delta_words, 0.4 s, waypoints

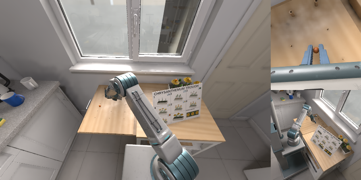R -154 746 627, 22 82 52, 92 0 -39, 15. Base. Head 3 46. Camera 769, 0 72 70, 100 0 0

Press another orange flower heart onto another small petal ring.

R right 142 up 79 away 12 cw 7 close 3 B500500500
